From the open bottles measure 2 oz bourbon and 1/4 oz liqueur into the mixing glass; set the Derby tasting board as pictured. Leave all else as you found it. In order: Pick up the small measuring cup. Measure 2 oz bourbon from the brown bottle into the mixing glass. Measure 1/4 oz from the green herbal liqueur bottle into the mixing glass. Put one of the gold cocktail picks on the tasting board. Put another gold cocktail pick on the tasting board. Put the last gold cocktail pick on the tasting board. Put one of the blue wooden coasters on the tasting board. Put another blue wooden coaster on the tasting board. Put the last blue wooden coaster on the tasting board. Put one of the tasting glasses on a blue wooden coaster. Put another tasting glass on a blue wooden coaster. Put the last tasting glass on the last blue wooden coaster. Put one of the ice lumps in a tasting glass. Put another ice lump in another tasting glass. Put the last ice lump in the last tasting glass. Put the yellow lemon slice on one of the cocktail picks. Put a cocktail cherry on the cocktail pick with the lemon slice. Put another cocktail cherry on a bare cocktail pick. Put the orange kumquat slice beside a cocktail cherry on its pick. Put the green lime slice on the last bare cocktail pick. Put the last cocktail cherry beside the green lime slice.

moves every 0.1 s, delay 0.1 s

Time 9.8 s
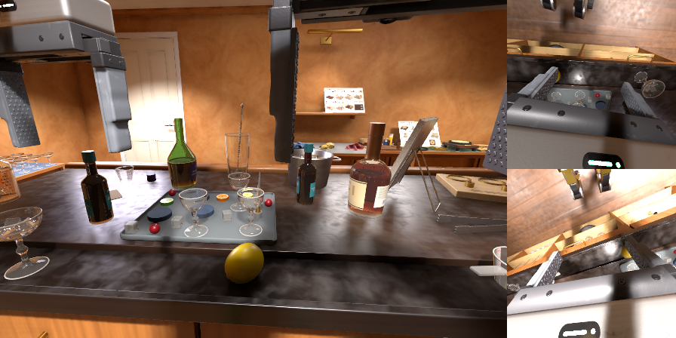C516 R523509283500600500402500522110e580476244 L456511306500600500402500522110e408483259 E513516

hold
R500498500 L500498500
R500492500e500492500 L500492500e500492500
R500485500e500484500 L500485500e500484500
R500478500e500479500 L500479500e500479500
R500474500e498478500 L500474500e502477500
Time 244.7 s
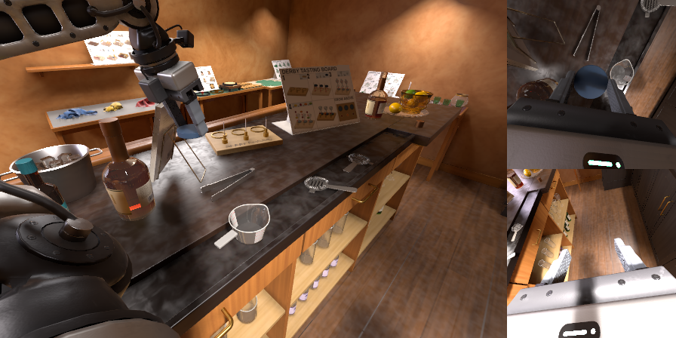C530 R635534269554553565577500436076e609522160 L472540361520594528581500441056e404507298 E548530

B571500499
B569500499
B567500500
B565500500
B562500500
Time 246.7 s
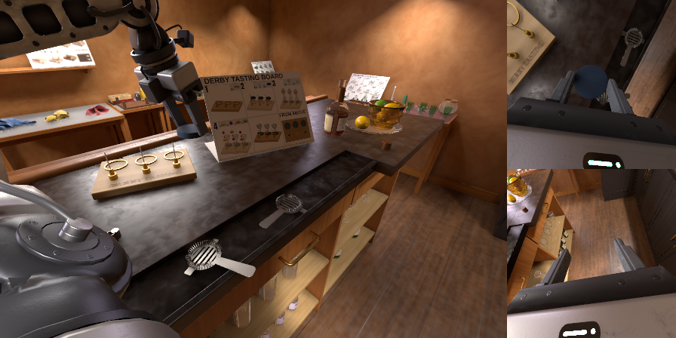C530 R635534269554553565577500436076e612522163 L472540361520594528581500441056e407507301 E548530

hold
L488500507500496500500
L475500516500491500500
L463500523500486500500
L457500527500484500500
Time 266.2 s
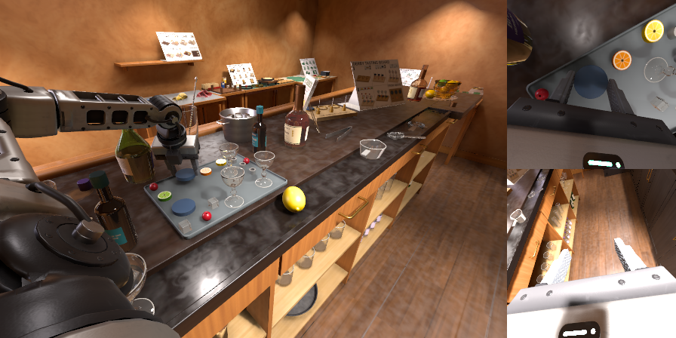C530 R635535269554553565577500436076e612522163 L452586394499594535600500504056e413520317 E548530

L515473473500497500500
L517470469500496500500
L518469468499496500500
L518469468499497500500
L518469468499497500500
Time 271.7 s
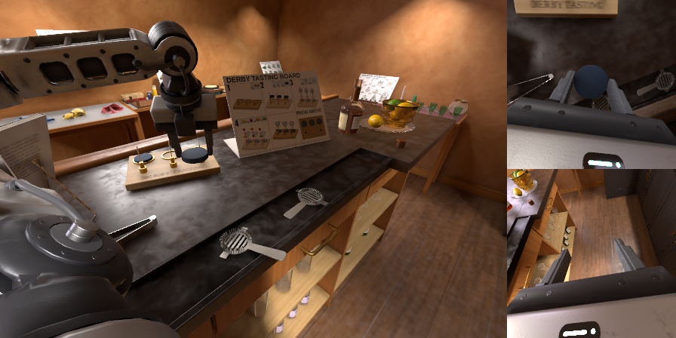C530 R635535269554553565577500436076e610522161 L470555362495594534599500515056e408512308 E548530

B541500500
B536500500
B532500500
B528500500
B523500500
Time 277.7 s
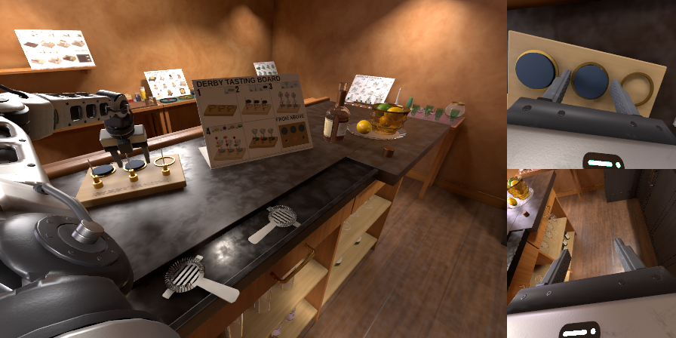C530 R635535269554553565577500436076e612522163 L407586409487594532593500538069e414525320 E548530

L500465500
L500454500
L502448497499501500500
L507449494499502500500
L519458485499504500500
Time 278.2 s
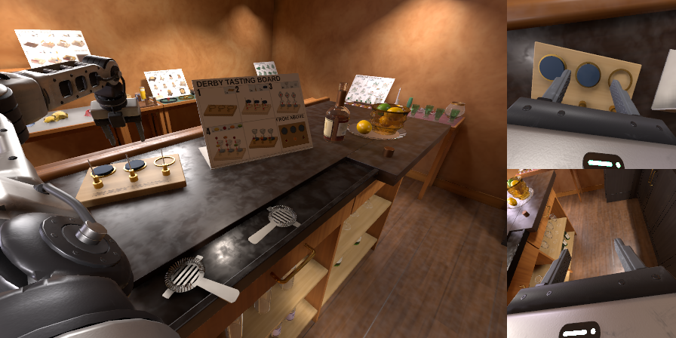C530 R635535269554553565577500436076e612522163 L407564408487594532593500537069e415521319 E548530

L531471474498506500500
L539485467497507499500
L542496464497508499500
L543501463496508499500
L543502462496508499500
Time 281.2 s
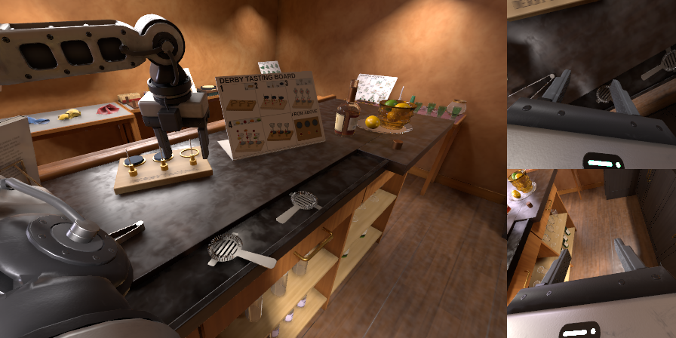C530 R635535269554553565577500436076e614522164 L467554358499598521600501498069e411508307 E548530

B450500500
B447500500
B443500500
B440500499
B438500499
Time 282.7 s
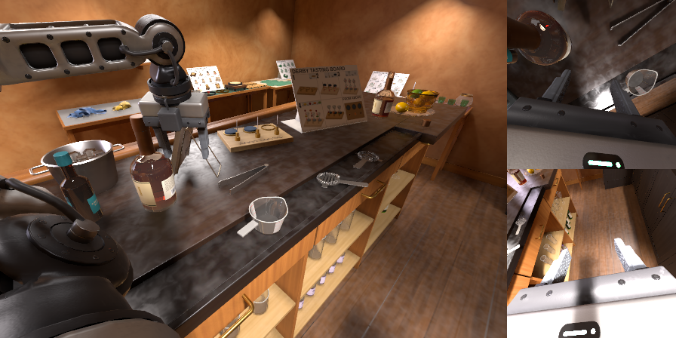C530 R635535269554553565577500436076e615522166 L468554358499598521600501497069e412508308 E548530

B423500500
B423500500
B423500499
B423500499
B424500500
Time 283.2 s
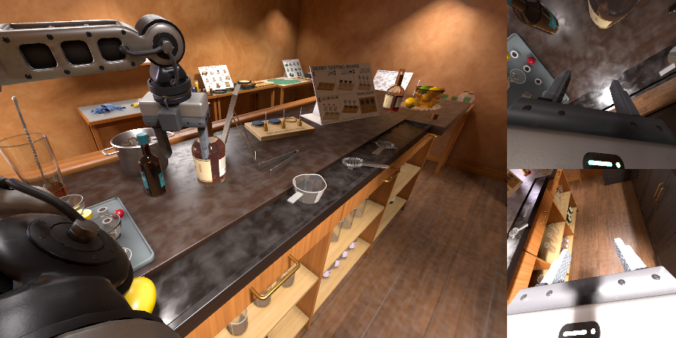C530 R635535269554553565577500436076e615522166 L467554358499598521600501497069e412508308 E548530

B426500500
B427500499
B429500499
B430500500
B432500500
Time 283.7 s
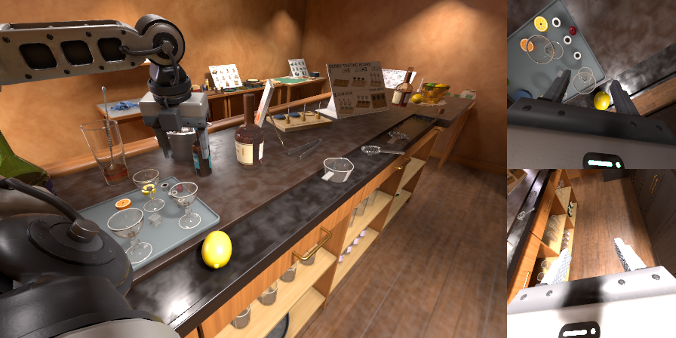C530 R635535269554553565577500436076e615522165 L468554358499598521600501497069e412508308 E548530

B434500500
B437500499
B440500499
B442500499
B445500500
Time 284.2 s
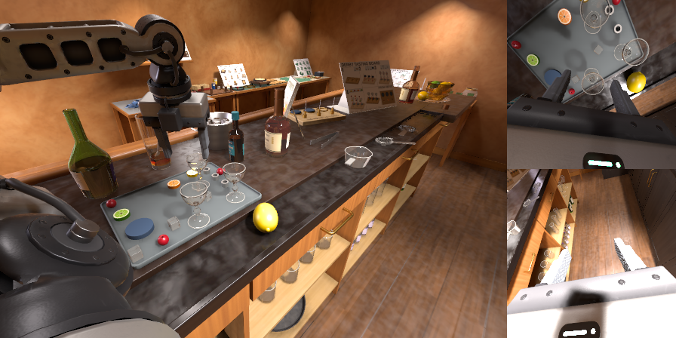C530 R635535269554553565577500436076e614522165 L468554358499598521600501497069e411508308 E548530

B449500500
B452500500
B455500500
B459500500
B463500500
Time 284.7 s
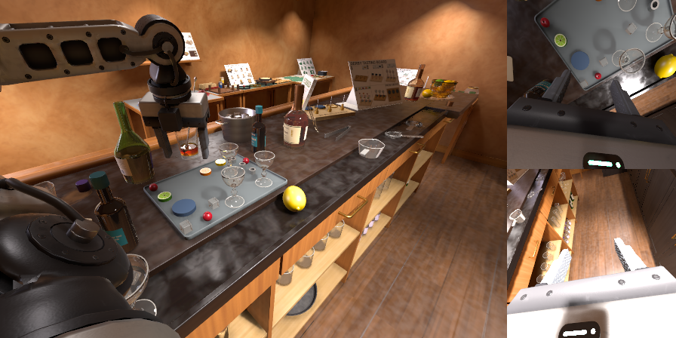C530 R635535269554553565577500436076e614522164 L468554358499598521600501497069e411508307 E548530

B467500500
B471500499
B475500499
B479500500
B483500500
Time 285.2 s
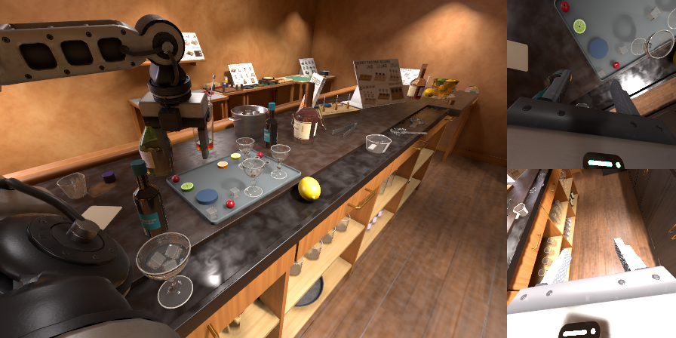C530 R635535269554553565577500436076e613522164 L468554358499598521600501497069e410508306 E548530

B487500500
B492500500
hold
hold
hold
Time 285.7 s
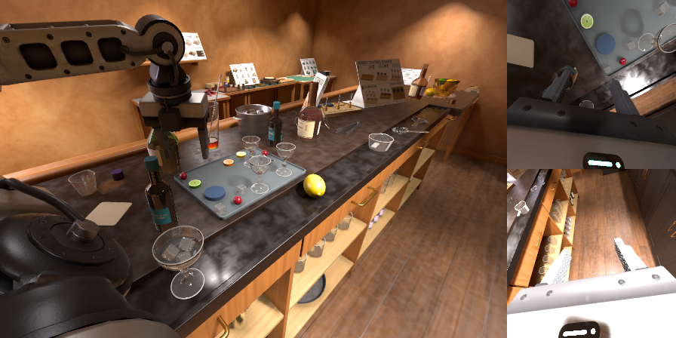C530 R635535269554553565577500436076e612522163 L468554358499598521600501497069e409508305 E548530

hold
hold
L503509507500501500503
L507520515499502500500
L510531522499503500500
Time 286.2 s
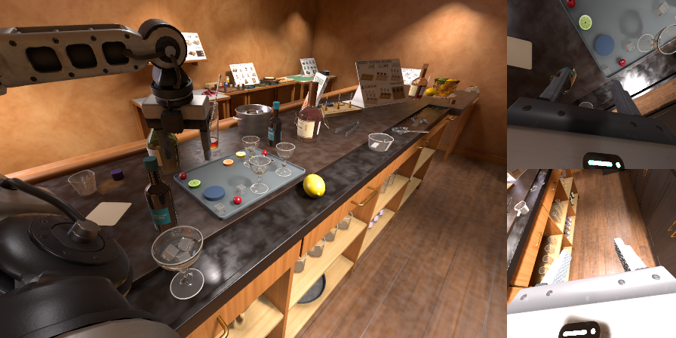C530 R635535269554553565577500436076e612522163 L468557360499598520600501497072e409508307 E548530

L513536526499504499500
L514538528499505499500
L513538527499504500500
L511532523499503500500
L508524517499503499500
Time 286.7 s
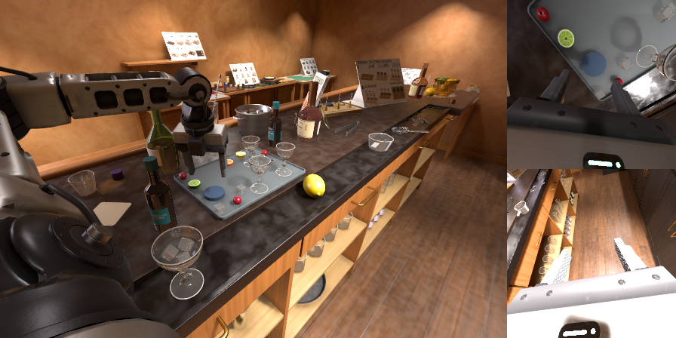C530 R635535269554553565577500436076e612522163 L475576373501598517599501489072e415519320 E548530

L504513509
L501504503
hold
hold
hold
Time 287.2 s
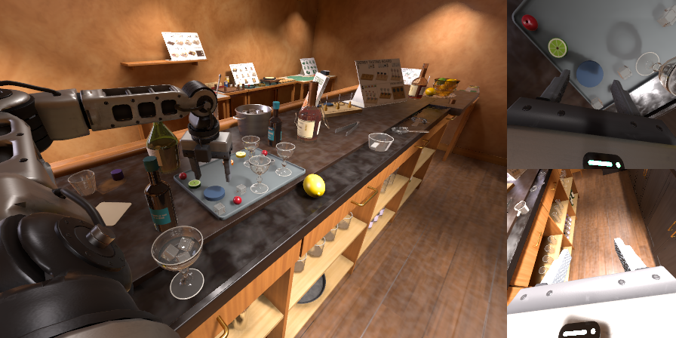C530 R635535269554553565577500436076e612522163 L476580377503599517599500487072e418525324 E548530

hold
L500507500501500501500
L500515500
L500519500
L499518500
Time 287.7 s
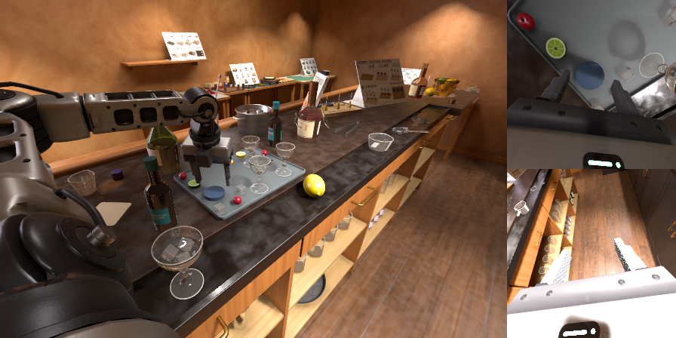C530 R635535269554553565577500436076e612522163 L476584377502598518599501487072e418525324 E548530

L499518500
L500515500
L500509500
hold
L500500500
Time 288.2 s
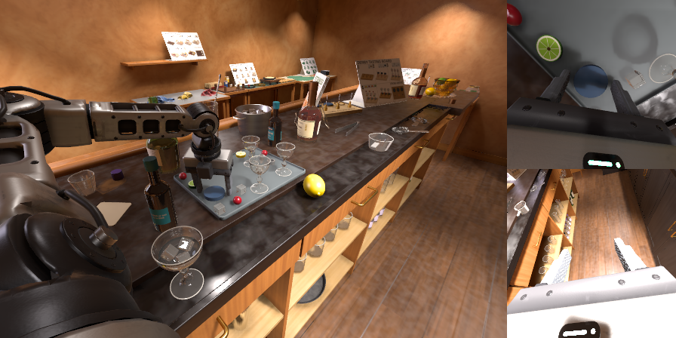C530 R635535269554553565577500436076e612522163 L476592377502598518599501487072e418526324 E548530

hold
L500500500500500500482
hold
hold
hold
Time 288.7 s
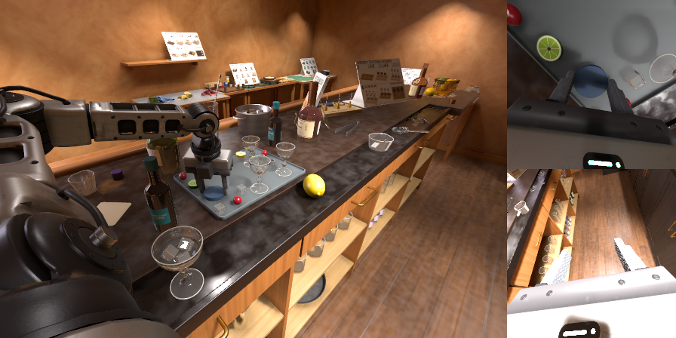C530 R635535269554553565577500436076e612522163 L476592377502598518599500487056e418526324 E548530

hold
hold
L500493500
L500485499
L500477497500499500500
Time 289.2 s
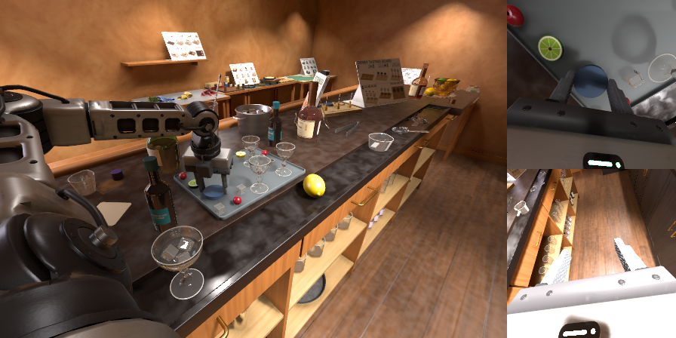C530 R635535269554553565577500436076e612522163 L476590377502598518599501487056e418526324 E548530

L499471493
L498461489500497500500
L497452486500496500500
L497447484500496500500e495490492
L497447484500496500500
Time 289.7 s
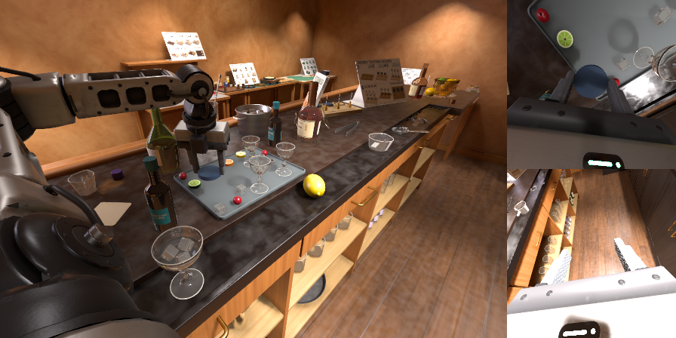C530 R635535269554553565577500436076e612522163 L475570372501598518600501492056e416520321 E548530

L497448485499496500500
L496450485499497500500e501478492
L497457487499497500500e502471489
L499466490e503472488
L500482494500499500500e502484493
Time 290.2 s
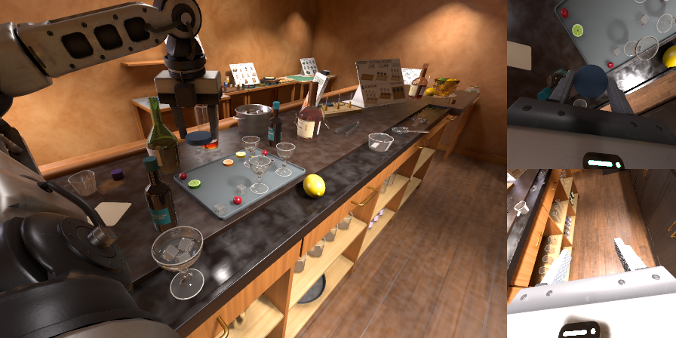C530 R635535269554553565577500436076e612522163 L474544364500598518600500498056e416511317 E548530

L500494499e501493497
hold
hold
hold
B502500500
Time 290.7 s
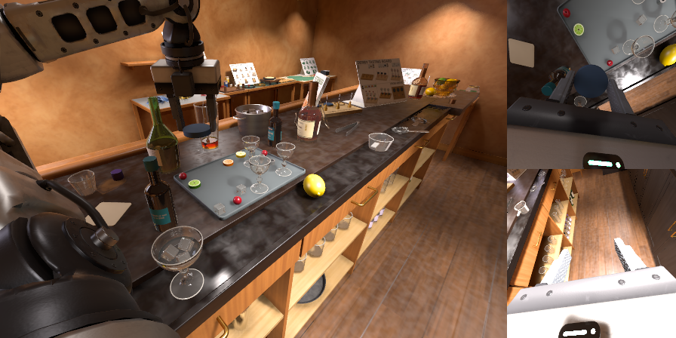C530 R635535269554553565577500436076e612522163 L474541363500598518600500499056e416507314 E548530

B506500500
B510500500
B514500500
B518500500
B523500500
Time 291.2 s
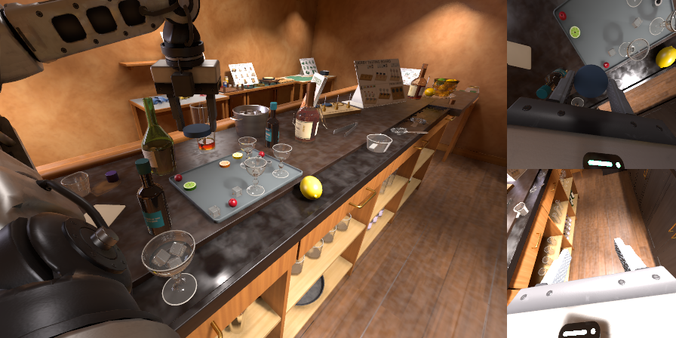C530 R635535269554553565577500436076e611522162 L474541363500598518600500499056e416507314 E548530

B527500500
B530500500
L500500500 B534500500
B537500500
B541500500
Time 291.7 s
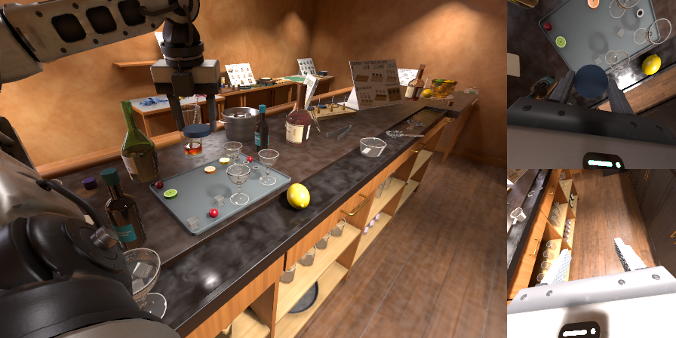C530 R635535269554553565577500436076e611522162 L474541363500598518600500499056e415507313 E548530

B545500500
B548500500
B551500500
B554500500
B557500500
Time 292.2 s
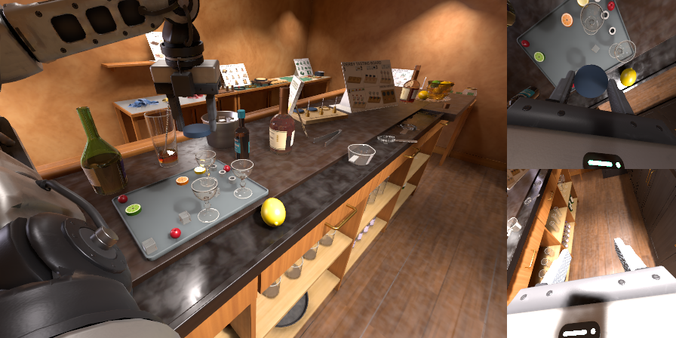C530 R635535269554553565577500436076e610522161 L473541363500598518600500499056e414507313 E548530

B560500500
B563500501
B565500501
B567500500
B569500500
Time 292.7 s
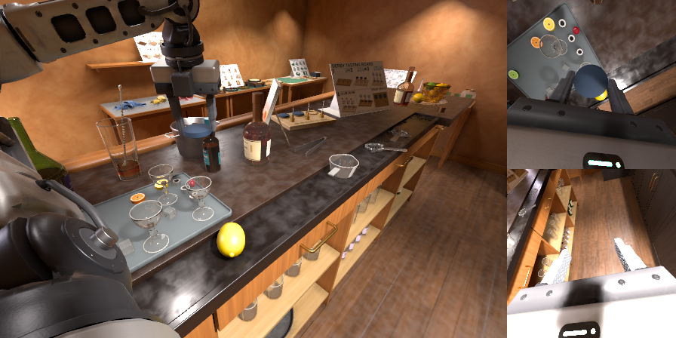C530 R635535269554553565577500436076e609522160 L473541363500598518600500499056e413507312 E548530

B571500500
B572500500
B573500500
B575500500
B576500500
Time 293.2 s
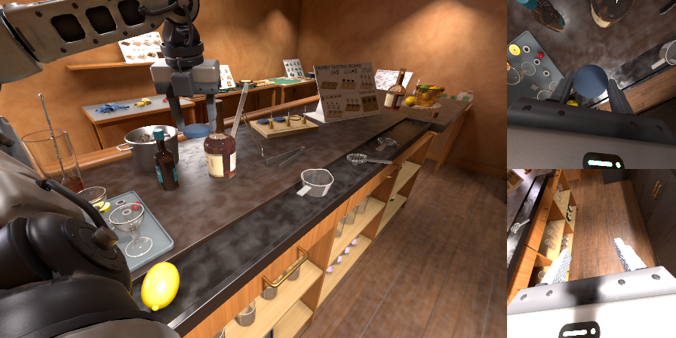C530 R635535269554553565577500436076e609522160 L473541363500598518600500499056e413507312 E548530

B577500500
B577500500
B577500500
B577500500
B577500500
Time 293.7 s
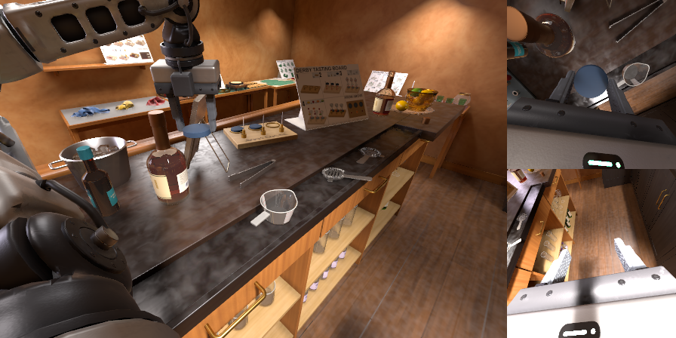C530 R635535269554553565577500436076e609522160 L473541363500598518600500499056e413507312 E548530

B577500500
B576500501
B576500501
B574500500
B573500500
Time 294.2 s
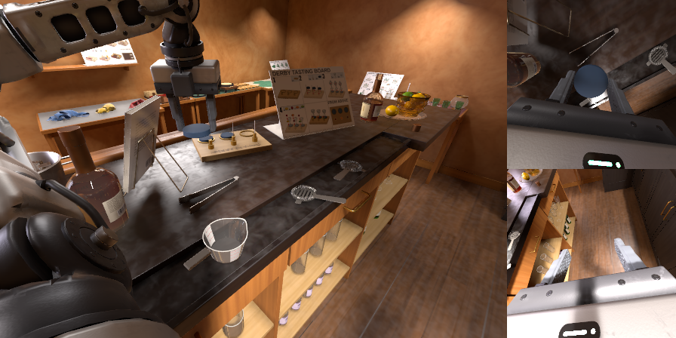C530 R635535269554553565577500436076e609522160 L473541363500598518600500499056e413507312 E548530

B571500500
B570500500
B568500500
B566500500
B564500500
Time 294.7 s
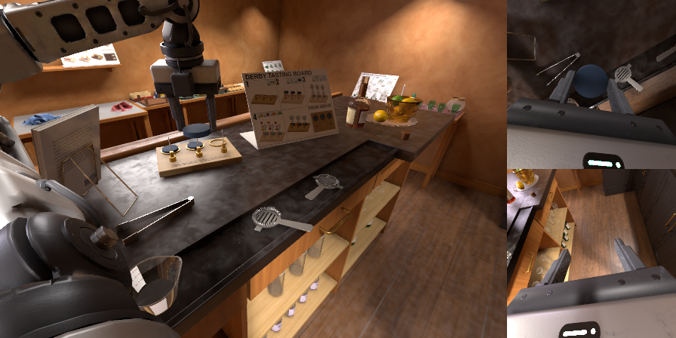C530 R635535269554553565577500436076e609522160 L473541363500598518600500499056e413507312 E548530

B561500500
B558500500
B555500500
B553500500
B550500500
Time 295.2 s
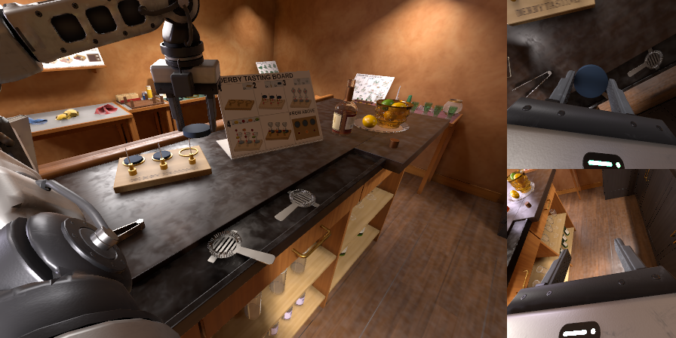C530 R635535269554553565577500436076e610522161 L473541363500598518600500499056e414507312 E548530

B546500500
B542500500
B539500500
B536500500
B532500500
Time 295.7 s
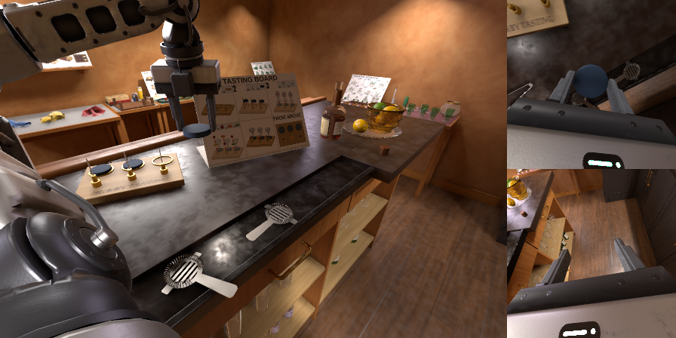C530 R635535269554553565577500436076e611522162 L473541363500598518600500499056e415507313 E548530

B528500500
B524500500
B520500501
B516500501
B512500500
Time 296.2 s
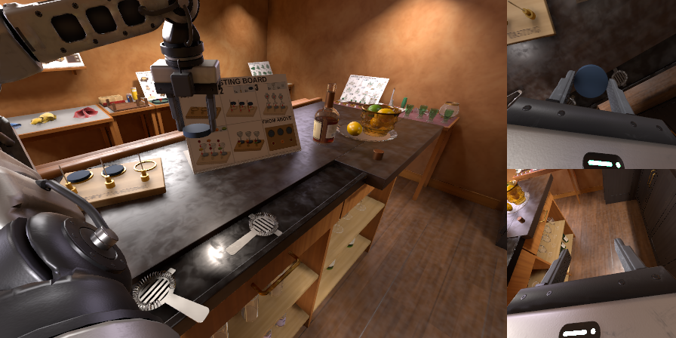C530 R635535269554553565577500436076e611522162 L473541363500598518600500499056e415507314 E548530

B507500499
hold
hold
hold
hold
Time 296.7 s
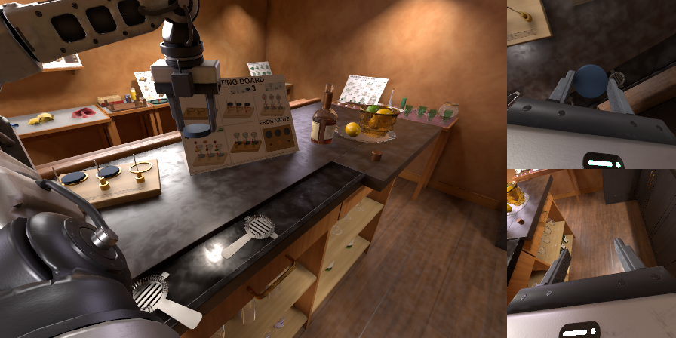C530 R635535269554553565577500436076e612522163 L473541363500598518600500499056e416507315 E548530

hold
L490500507500498500500
L478500516500496500500
L467500524500494500500
L462500528500493500500
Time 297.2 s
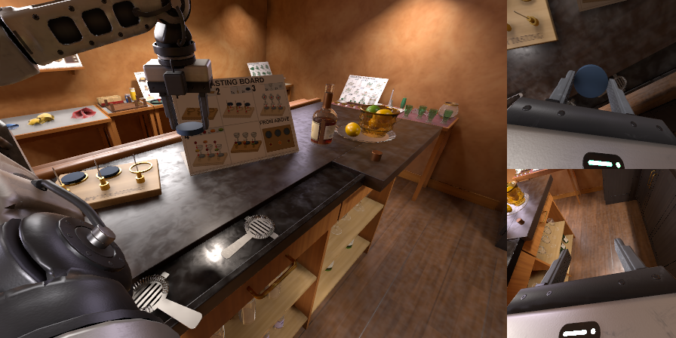C530 R635535269554553565577500436076e612522163 L467541368499598518600500502056e415508314 E548530

L459500530500492500500
L458500531500492500500
L458500531500492500500
L458500531500491501500
L457500531501491501500
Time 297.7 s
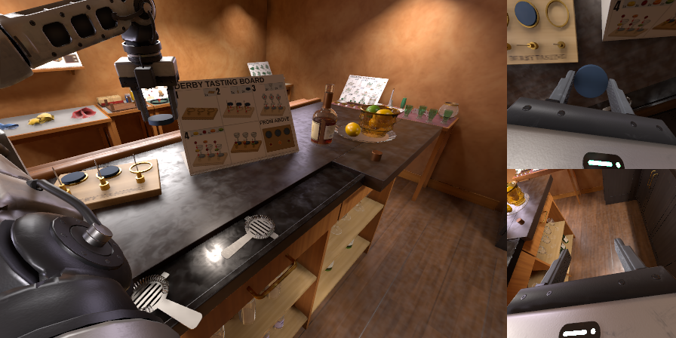C530 R635535269554553565577500436076e612522163 L445541383498599517599499517056e414510314 E548530

L458499531501492501500
L458499531500492500500
L459501531500492500500
L464507527501493501500
L469512523501494501500
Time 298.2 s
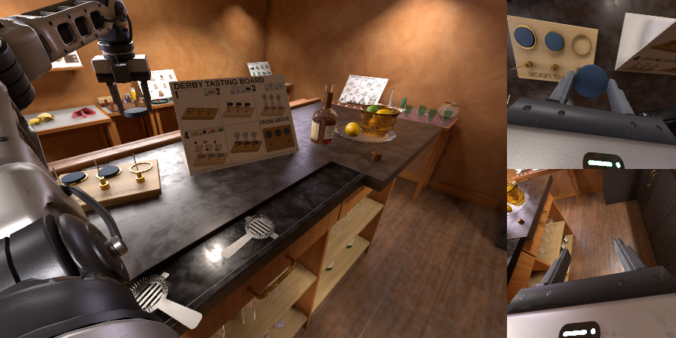C530 R635535269554553565577500436076e612522163 L423542399495599516595500532056e421509321 E548530

L474519520501495500500
L481532516501496501500
L487544510
L493551505500499500500
L498552502
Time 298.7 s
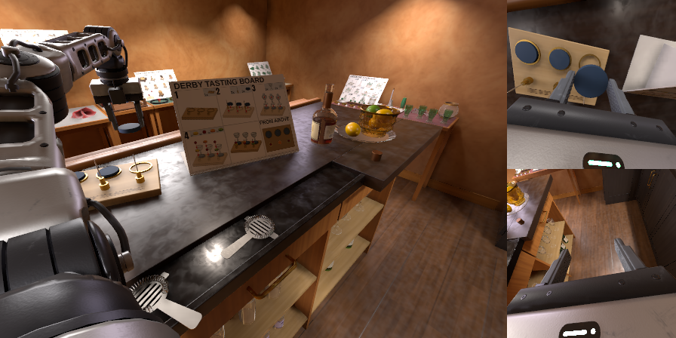C530 R635535269554553565577500436076e612522163 L412558407493599516592500538056e426514327 E548530

L501551500
L502547500
L502539501
L501528500
L500513500
